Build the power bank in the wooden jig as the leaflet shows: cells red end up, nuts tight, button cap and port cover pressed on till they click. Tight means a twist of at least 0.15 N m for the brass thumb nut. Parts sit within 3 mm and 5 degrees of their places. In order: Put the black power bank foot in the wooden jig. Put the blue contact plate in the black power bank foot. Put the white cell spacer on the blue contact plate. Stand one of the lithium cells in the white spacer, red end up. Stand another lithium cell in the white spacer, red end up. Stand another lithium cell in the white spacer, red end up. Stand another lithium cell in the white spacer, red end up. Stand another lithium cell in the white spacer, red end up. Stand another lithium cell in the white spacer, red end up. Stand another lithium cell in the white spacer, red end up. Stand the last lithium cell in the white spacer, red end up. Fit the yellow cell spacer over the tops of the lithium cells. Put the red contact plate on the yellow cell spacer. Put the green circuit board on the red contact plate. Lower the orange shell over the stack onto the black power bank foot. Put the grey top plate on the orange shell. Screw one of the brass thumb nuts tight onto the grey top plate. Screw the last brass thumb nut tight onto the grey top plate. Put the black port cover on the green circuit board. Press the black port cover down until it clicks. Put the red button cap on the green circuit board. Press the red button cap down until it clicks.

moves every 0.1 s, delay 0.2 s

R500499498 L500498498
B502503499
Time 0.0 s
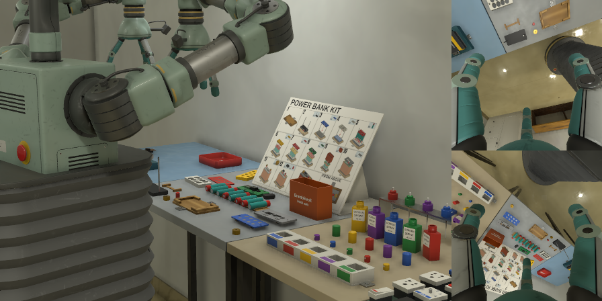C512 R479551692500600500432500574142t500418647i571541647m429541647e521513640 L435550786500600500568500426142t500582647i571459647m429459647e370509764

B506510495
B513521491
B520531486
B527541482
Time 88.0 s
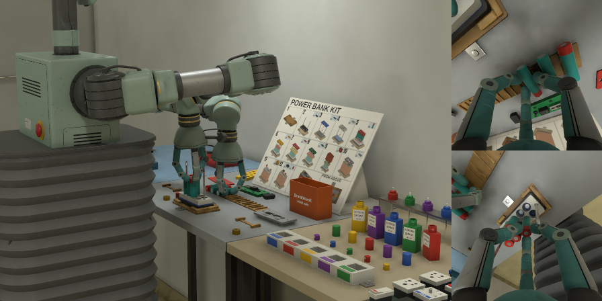C512 R476621755504600508432509428016t500484646i514508647m486508647e518544700 L500638787500600500448500585019t500520647i513490645m487490645e440573824

L499497499
L499493499
R499494499t500497500i503501500m497501500 L499487498498503498500
R499484499 L500481498496508497500
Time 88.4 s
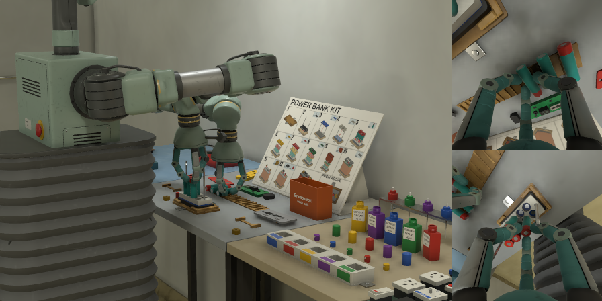C512 R476621755505600508432509428018t500482646i514508647m485508646e518544700 L499638787500600500448500585019t500520647i513490645m487490645e440573824

R499470500t500498500i504502500m497501500 L499478496493518494500
R500457500i503502500m499501500 L499477494489530490500
R507452502504506504500m499501500 L498477493487539485500
R519456504512516512500t500499501 L498477493486544481500
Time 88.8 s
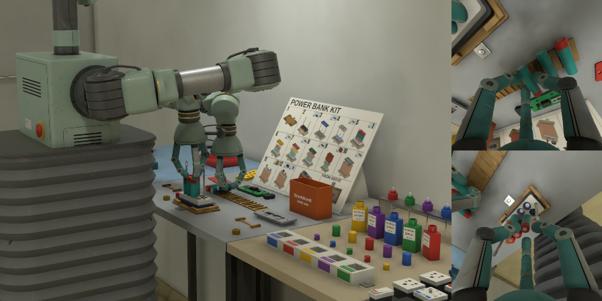C512 R476616755504600508432509428023t500480646i516509647m483509646e518541700 L500633786503600496456505590019t500520647i513490645m487490645e439571826

R534469507519525520500 L499477492487544478500
R546483508522529525500 L500477491488544476500
R552494510521529528500 L500477489490543473500
R552499511519529531500 L499478490492542470500
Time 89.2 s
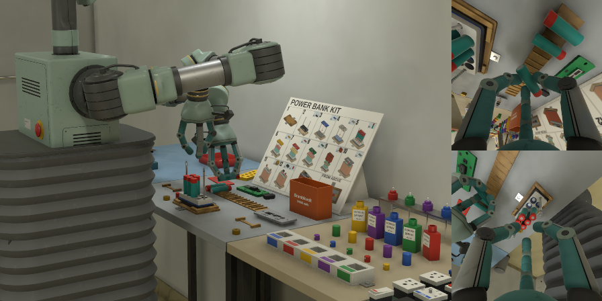C512 R481601757495598519420508440026t500479647i518510647m482510646e521538686 L500625783516595475507524597019t500520647i513490645m487490645e430571834

R548500512516526531500 L498478491493538468500
R543501512513523529500 L498480492495534468500
R533503511510517523500 L498483494496528472500
R521506511507511516500 L499487495498521478500
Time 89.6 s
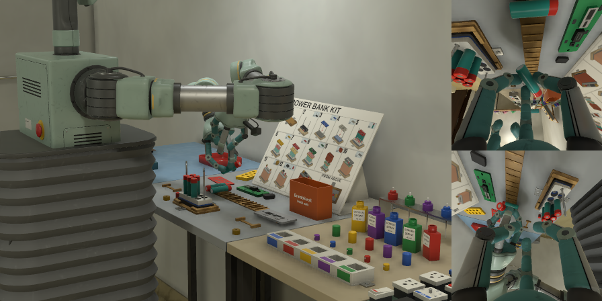C512 R501599763471582550405482474026t500479647i519510647m482510646e524560663 L500616778531581451567519572019t500520647i513490645m487490645e418577839

R510506509504506509500 L499491497499513486500
R503504506 L499495498499506492500
hold
L499498499
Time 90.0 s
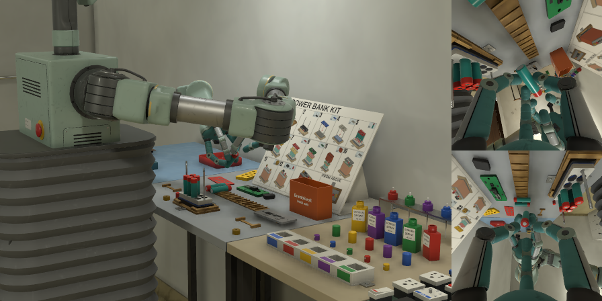C512 R508601766463571560408465484026t500479647i519510647m482510646e523566661 L501612777537572441584502554019t500520647i513490645m487490645e415579840

hold
hold
hold
hold
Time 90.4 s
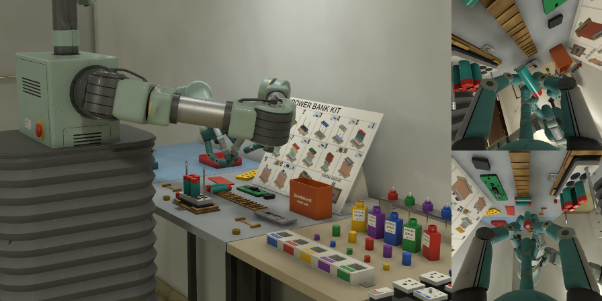C512 R508602767463571560408465485026t500479647i519510647m482510646e523567662 L501612777538570440585500553019t500520647i513490645m487490645e414580840

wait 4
R496503504
R493507507
R491510510500499500500
R492509508
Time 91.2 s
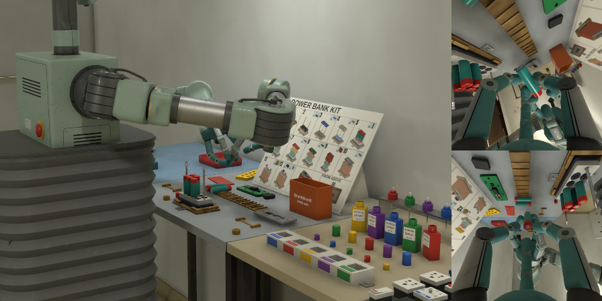C512 R508602768463571560408465485026t500479647i519510647m482510646e523567662 L501612776538570440585500553019t500520647i513490645m487490645e414580840

R495505505
R497502502
hold
hold
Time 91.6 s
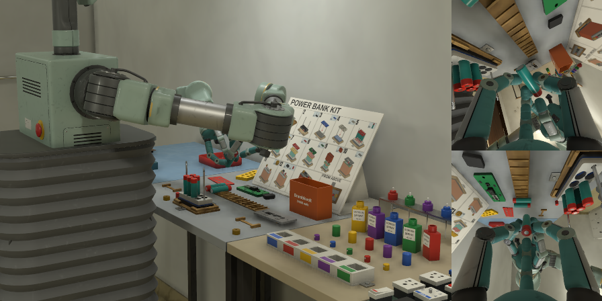C512 R506606770463571560408465484026t500479647i519510647m482510646e522569665 L501612777538570440585500553019t500520647i513490645m487490645e414580840

Rt500505500i496498500m503498500
Rt500506500i495498500m504498500
Rt500506500i495498500m504498500
Rt500506500i495497500m504498500
Rt500501500i495497500m504498500
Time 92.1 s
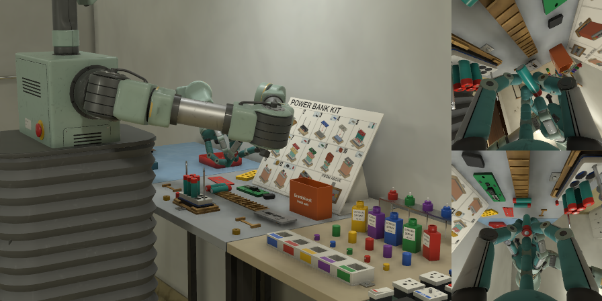C512 R506606771463571560408465484019t500483647i515509647m484509646e522570665 L501612777538570440585500553019t500520647i513490645m487490645e414580840

Ri499499499m504498500
Rt500505498i495497497m504498498
Rt500509496i492495495m507497496
Rt500507497i493496497m505497497
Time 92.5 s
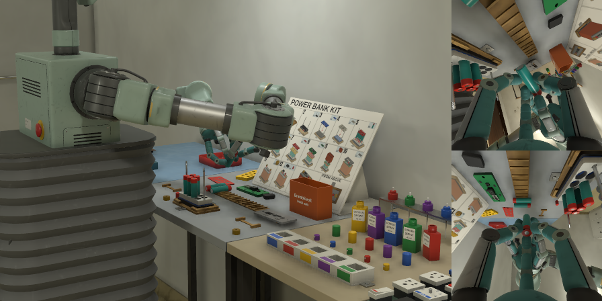C512 R506606770463571560408465484016t500484648i514508648m486507647e522569665 L501612777538570440585500553019t500520647i513490645m488490645e414580840

Rt500505498m504498498
Ri494496497m504497498
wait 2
Lt500496499i499502500m501502500
Lt500499500i500501500m501500500
L499499499t500501500i501499500m499499500
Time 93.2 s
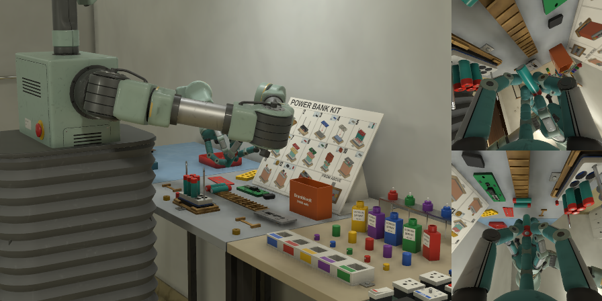C512 R506606771463571560408465484014t500486647i513508647m487507647e522570665 L501612777538570440585500553019t500520647i513490645m488490645e414580840

Lt500503500i503499500m497499500
Lt500504500i504498500m496499500
Li503499500
Lm498499500
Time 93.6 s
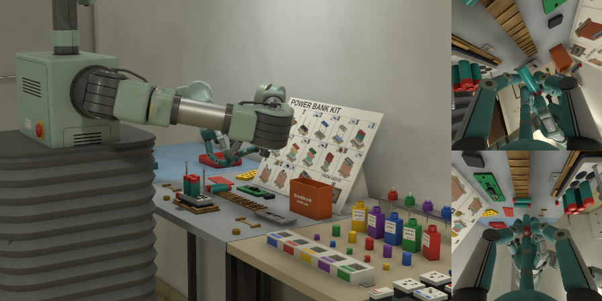C512 R506606771463571560408465484014t500486647i513508647m486507647e522570665 L501612776538570440585500553023t500522647i514489645m487489645e414580840

hold
L497495502t500500499i502500500m498500500
L494490507i503500501m497500501
L490482514i504500501m496500501
L487476519
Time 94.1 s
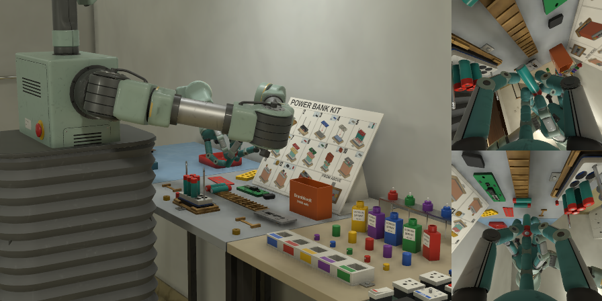C512 R506606771463571560408465484014t500486647i513508647m486507647e522569665 L500611777538570440585500553028t500525647i517488645m483488645e414580840

R498496497499499498500 L488479520501498504500t500498499i500501500m500502500
R497490493498496495500 L491491517501492510500t500494498i495503498m505504498
R492485490496489489500 L496505513502483519500t500499500i499500500m501501500
R485482490493481482500 L499516510503474527500t500497499i496502498m504502498
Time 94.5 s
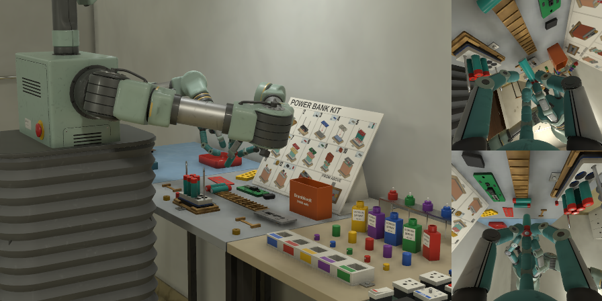C512 R505605770463572559407467483014t500486647i513508647m486507647e523568665 L496604784537572441583503555028t500523646i519489645m482489645e410574844

R476483490490472476500 L502520509505467531500t500502502i503498502m496498502
R469485490488466473500 L503523509506463532500t500502501
R465490490486462473500m505497497 L502523510508460531500m496498502
R464494490484460475500t500506497i493496496m506497496 L502523509509458529500
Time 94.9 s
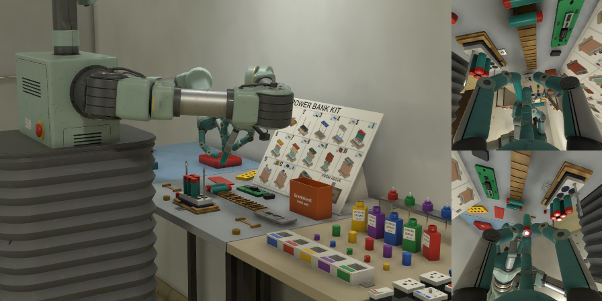C512 R500600766468584544408484463014t500486647i513508647m486507647e524559669 L496611788529584454559522578026t500522646i518489645m482490645e414571843

R465500490482459478500i493495496 L502523509511457526500
R468508490481458482500m507496496 L503525508513456523500
R474521492483464487500t500504498i495496498m505497498 L503523507514457519500
R483536495489477493500 L502522506514459516500
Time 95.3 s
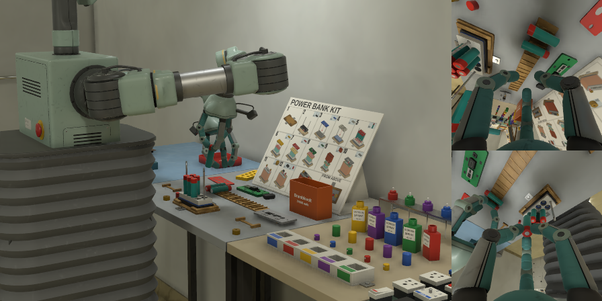C512 R488600762481597513434497425014t500486647i513508647m487508646e522542685 L497620792515596476504524597031t500524647i520488647m480488647e424567839

R491542497494489497500 L502518505513466512500
R495538498 L501516503510476508500
R496524499 L501511501506486504500
R497511500 L499506500
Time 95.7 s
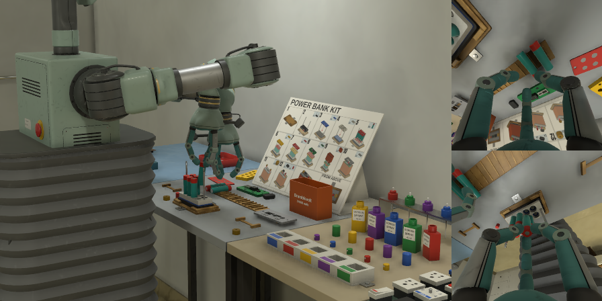C512 R483612760489599495457491410014t500486647i513508647m486507646e518539699 L498628795502600496455504589031t500524647i520488647m480488647e434566832

L499501500501498500500
R499499500
hold
hold
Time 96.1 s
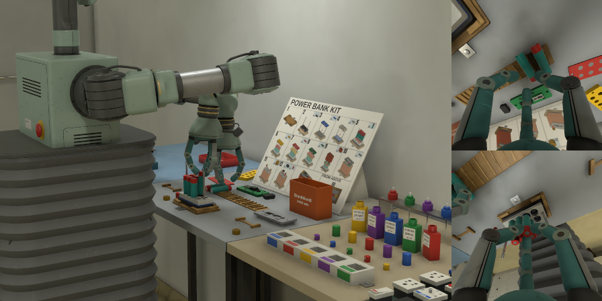C512 R482617760489599495457491410014t500486647i513508647m487507646e518544701 L498631796500600500448500585031t500524647i520488647m480488647e436567830

L499499499
hold
hold
hold
hold
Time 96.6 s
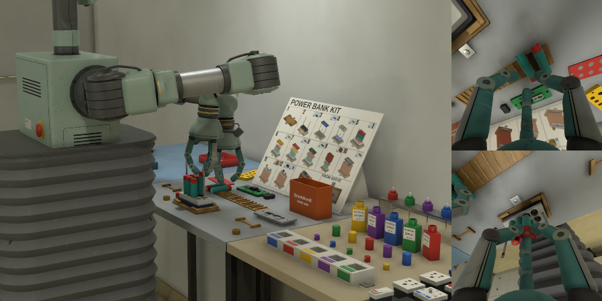C512 R482617760489599495457491410014t500486647i513508647m487507646e518544701 L498631796500600500448500585031t500524647i520488647m480488647e436567830

hold
L496507498
L493515496
R499499499500500499500 L491521494
R500500499499500499500 L492519495
L495512496
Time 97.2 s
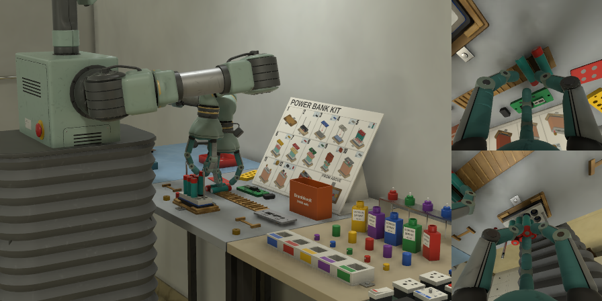C512 R482617760489599495457491410014t500486647i513508647m487507646e518544701 L497634795500600500448500585031t500524647i520488647m480488647e435568830

R500500499 L497505498t500496500i496502500m504502500
R499502499 Lt500489500i490506500m510506500
R499504499 Lt500498499i496503498m504502498
R499504499 Lt500496497i495504496m505503496
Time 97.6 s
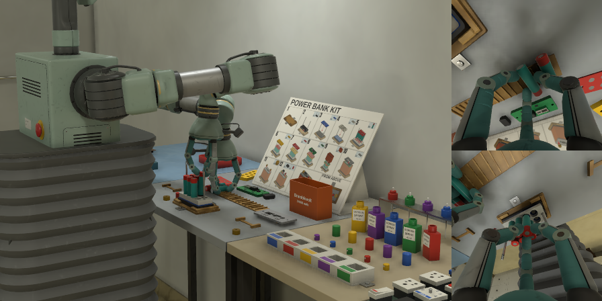C512 R483617760490599494457490410014t500486647i513508647m487507646e518543701 L495638794500600500448500585027t500522647i519489647m481490647e435572830

Li498504496m503504496
Lt500491497i494506498m506506498
Li495506499m504506499
hold
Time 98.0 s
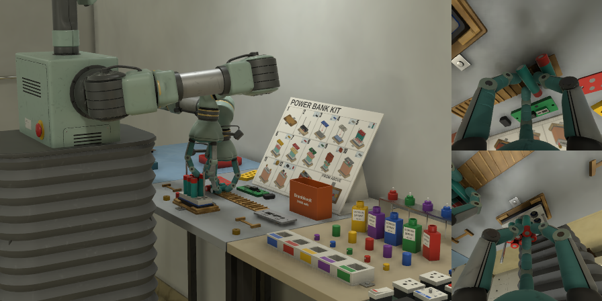C512 R483619760490599494457490410014t500486647i513508647m487507646e518545702 L495639794500600500448500585022t500521646i515490645m485490645e434572830

R499499499
R499500499
Rt500503499i496497498m503498499 L499498500i497506498m503507498
R499500499t500501499i498499499m501499499 L499495500
Rt500499500i501500500m499500500 L499491499500501500500
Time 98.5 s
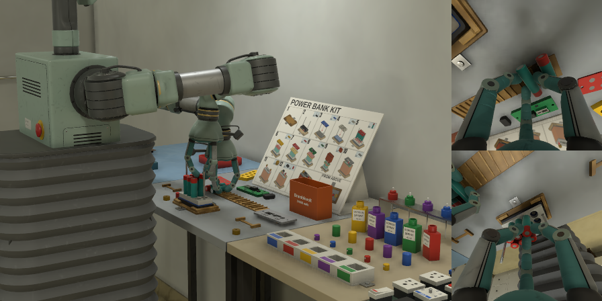C512 R483619760490599494457490410014t500486647i513508647m487507646e518545702 L495638794500600500448500585020t500520647i513490646m486490646e435572830

Rt500498500i502501500m498501500 L500484497498506499500
R499498500t500499500i501500500m500501500 L500479495495513496500
R502490500501502500500t500499500i501501500m499501500 L501476491490524492500i499506498m502507498
R507482500504507501500t500495500i504502500m496503500 L502476488487534488500
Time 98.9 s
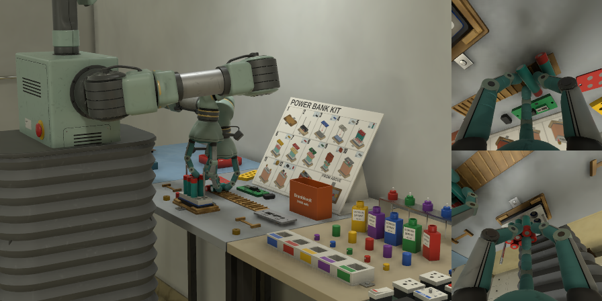C512 R483619760490599494457490410017t500484647i515509647m485508646e518545702 L495635794501600499451502587020t500520647i513491646m486491646e434570831

R515477501509518505500m497502500 L503476485486541483500
R522477501515529510500 L504477484486544480500
R529478501518538516500i501501499 L504477483488545477500
R533479501519542520500 L504477482489544474500
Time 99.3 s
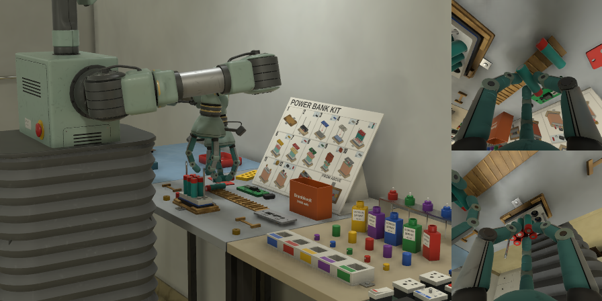C512 R485614761488599499450493413024t500480647i517510647m483510646e519543697 L496628790510598484485518597020t500521647i513491646m486492646e429569835

R536480502518543524500 L504477482491542471500
R535481503517541527500 L504478483492540469500
R533483504515537528500 L503480485494536469500
R529486505512531527500 L503482486495532470500
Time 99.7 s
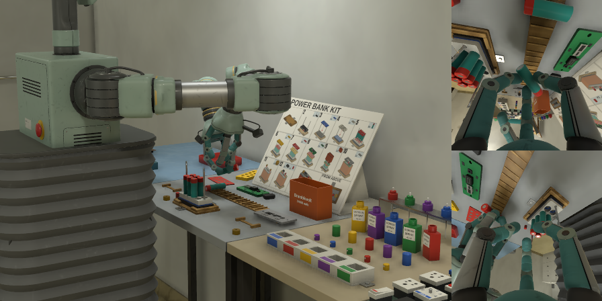C512 R497606763472590534413491451026t500479647i518511646m482510646e524557670 L499619782526587458550525583020t500521647i513491646m486492646e420573839

R522492507509522521500 L502485488497524475500
R514497508506514514500 L501489491498517481500
R506499507 L500493495499509489500
hold
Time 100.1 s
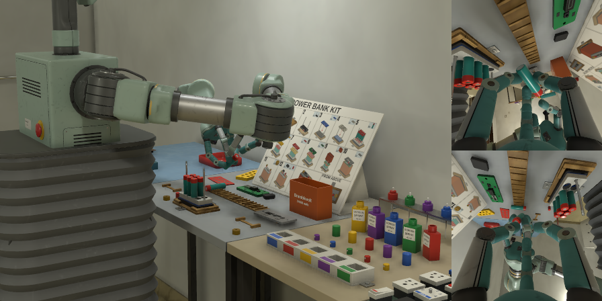C512 R507602765463573558407468482026t500479647i518511646m482510646e523567661 L500613777535574442582505557020t500521647i513491646m486492646e416578840

hold
R498499499500500500500 L499499500500500500500
R498499499
hold
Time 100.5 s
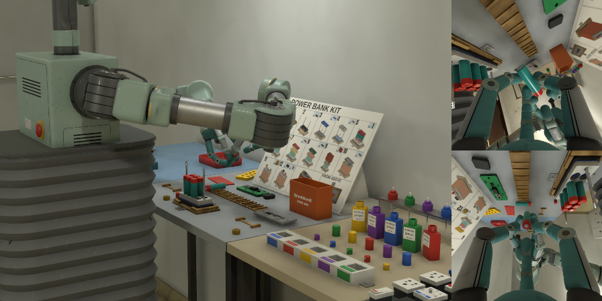C512 R508602767463571560408465484026t500479647i518511646m482510646e522568662 L501612776537571440585500552020t500521647i513491646m486492646e415579840

hold
hold
L498499499
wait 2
R498503504
R496508508500499501500
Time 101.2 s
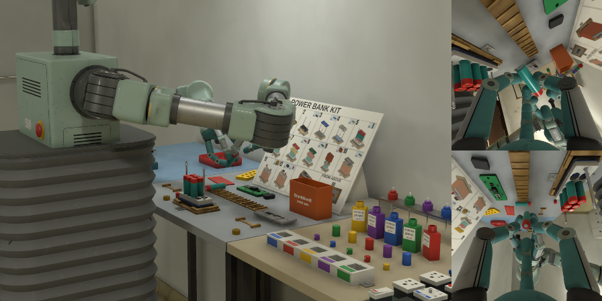C512 R508602767463571560408465485026t500479647i518511646m482510646e522568662 L501612776537571440585500552020t500521647i513491646m486492646e415579841

R494512511500499502500
R494510509500499502500
R496506506501499502500
hold
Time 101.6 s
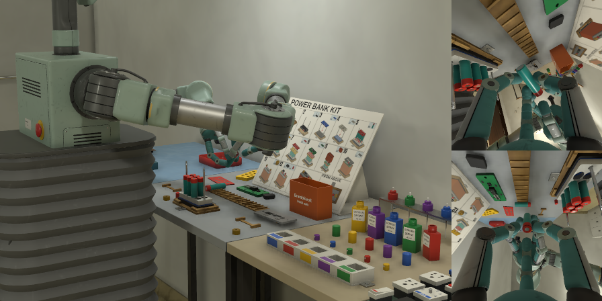C512 R507605770461570560408463484026t500479647i518511646m482510646e522570664 L501612776537571440585500552020t500521647i513491646m486492646e415579841

hold
hold
R499499499t500505499i497498500m503498500
Rt500506499m504498500
Ri496498500m504498500
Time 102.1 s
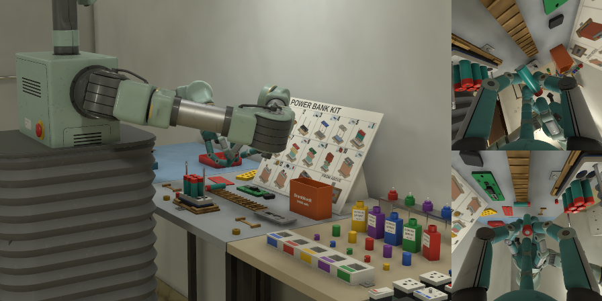C512 R506606771460569560409462482026t500479647i518511646m482510646e522571666 L501612776537571440585500552020t500521647i513491646m486492646e415579841

Rt500504500i496498500m504498500
Rt500504500i496498500m504498500
Rt500499500i501500500m504497500
Rt500501499i497498498m503498498
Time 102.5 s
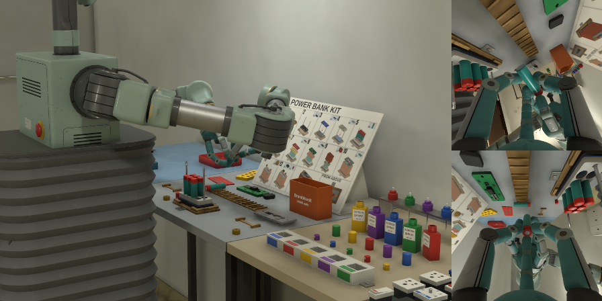C512 R506606771460569560409462483016t500485647i515509647m486508647e522572665 L501612776537571440585500552020t500521647i513491646m486492646e415579841

Rt500505497i493496496m506496496
Rt500505498i494497497m504498497
Ri495497498
hold
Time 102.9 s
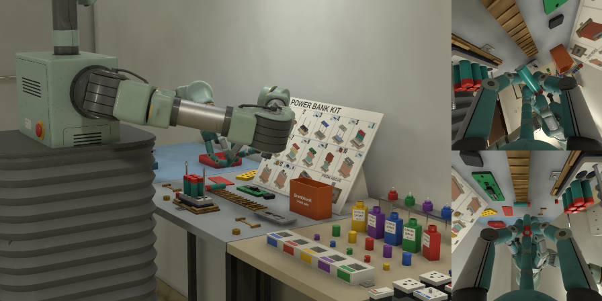C512 R506606771460569560409462483014t500485646i514508646m488507646e522571665 L501612776537571440585500552020t500521647i513491646m486492646e415579841

Rt500503499
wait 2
Lt500495498i500503499m501503499
Lt500499500i500501500m501500500
Lt500501500i501499500m499499500
Lt500503500i503499500m497499500
Lt500504500i504498500m496498500
Li504498500m495498500
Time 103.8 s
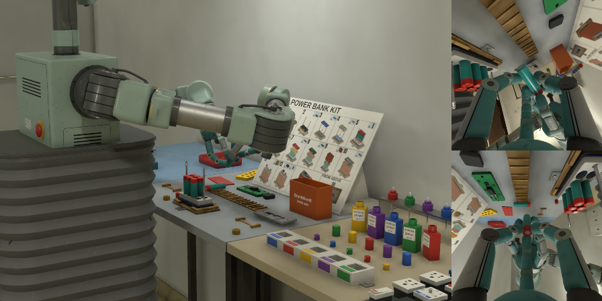C512 R506606771460569560409462483014t500485646i514508646m487507646e522571665 L501612776537571440585500552023t500523647i514490646m485490646e415579841

Lt500501500m497499500
Lt500500499i503499500m497499500
Lt500499499i503499500m498499500
hold
L498495502
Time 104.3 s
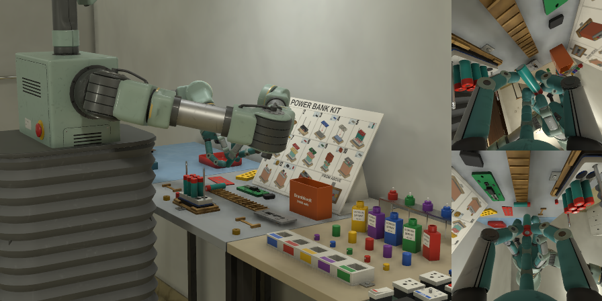C512 R506606771460569560409462483014t500485646i514508646m487507646e522571665 L501612776537571440585500552031t500525647i519488646m480489646e415579841

Rt500504498i495496498 L495489507m498499500
R498494497499499498500 L491482514m499500500
R498486493498498495500 L487476519
R492472488496493488500i495496497 L487480521504504498500t500498499i498502499m503502499
R482459484493487479500m504497498 L490490520510510496500t500494498i494504498m507504498
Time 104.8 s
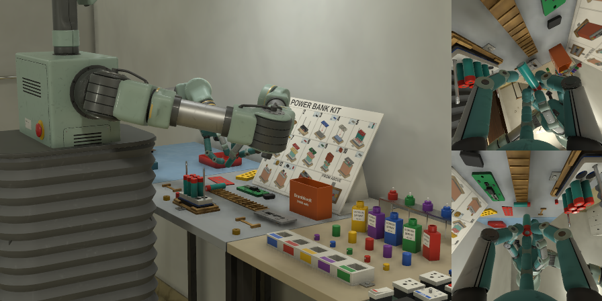C512 R506605770460570560409463482014t500485646i514508647m487507646e522570665 L499608780537571440585500552033t500525647i520487646m479488646e412576843

R473453483490482473500t500505498i494496497 L493504519518518493500t500498500i499501500m502501500
R469455482488481473500m505497498 L496514519525527491500t500496499i496503499m504502499
R466466481487481475500m506497497 L498520520530533490500t500502501i503498501m497498501
R461478477486480476500i494495497 L499523520532538491500t500502501i503498501m497498501
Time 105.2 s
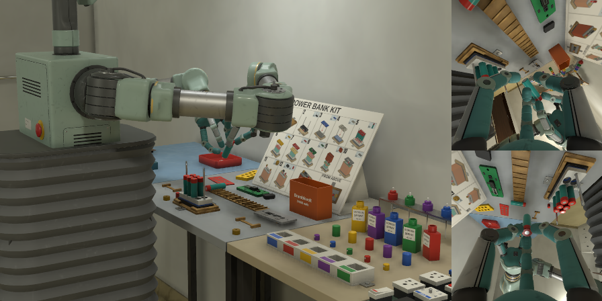C512 R501592765471583547406485470014t500485646i514508646m487507646e524551668 L496606787533577445591489539025t500521646i517490645m483490645e411569845

R456489475486479478500 L499523520531540493500
R455497473485479479500 L499523520529542495500i502499501
R461505477485480482500 L499523519527543498500
R471513483486483485500 L499524519526544500500
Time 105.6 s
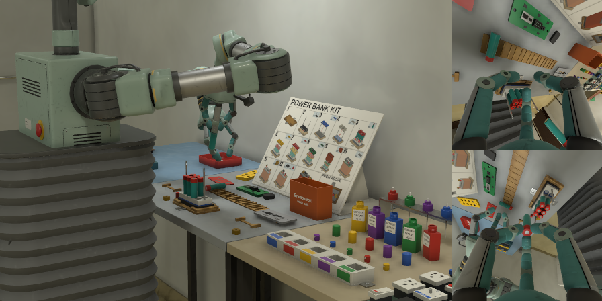C512 R487586756488595528415505448014t500485646i514508646m488507646e522533677 L495615795521591465596473487030t500523647i520488646m480489646e418561843

R482526490489487490500 L499523518524543503500
R491542495492490493500 L500522517521540504500
R496554497495493496500 L500519513516533505500
R499558498 L500517509511524504500
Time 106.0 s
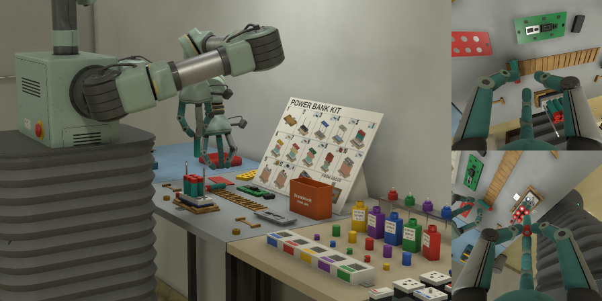C512 R478592750502599511428509431014t500485646i514508646m488507646e519529689 L494624803507599487574486434031t500523647i520488646m480488646e427555838

R499552500 L499512505507514503500
R499540502
R499526502
Rm504497498
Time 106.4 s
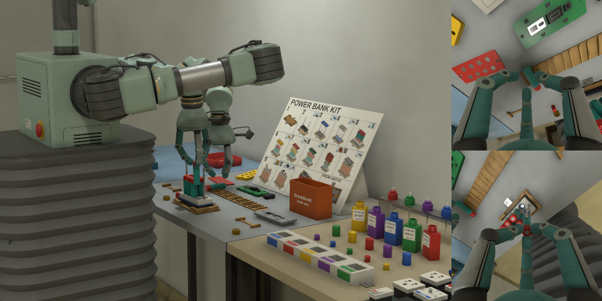C512 R478612750504600508432508428014t500485646i514508646m488507646e520541694 L494630807500600500553500415031t500523647i520488646m480488646e432554835

L499499499500500500500
L499499499
hold
hold
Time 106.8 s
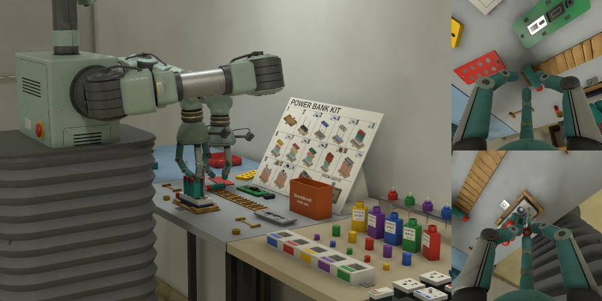C512 R478617751504600508431508428014t500485646i514508646m488507646e520544694 L494630807500600500552500415031t500523647i520488646m480488646e432554835

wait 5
L495507497
L491516495
R500500500 L488521494
L490519495
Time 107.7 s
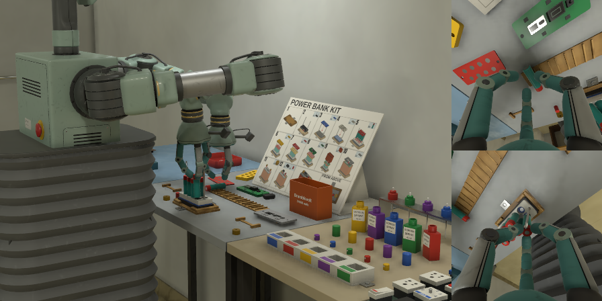C512 R478617751504600508431509428014t500485646i514508646m488507646e520544694 L494632807500600500552500415031t500523647i520488646m480488646e431555835

R500500500 L493511496
Lt500496500i497502500m503502500
R499502499 Lt500493500i490506500m510506500
R499505499 L499499499t500497499i497502499m503502499
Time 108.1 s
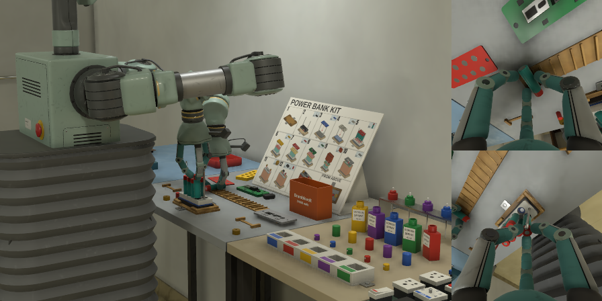C512 R478617751504600508431509428014t500485646i514508646m488507646e520544694 L491638805500600500552500415031t500523647i520488646m480488646e430558835

Lt500495497i496503497m504503497
hold
Lt500491498i494504498m506504498
Lt500491498i494504498
